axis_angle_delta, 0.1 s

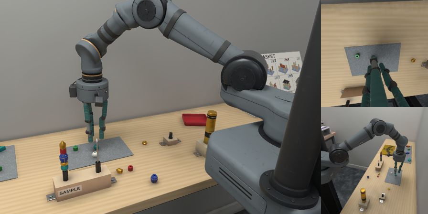R 558 324 919, 0 0 -100, 63 -77 -1, 31. Camera -275 536 1393, 80 -45 -39, -47 -88 6

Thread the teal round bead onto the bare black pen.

position: -0.1 -0.3 -1.7
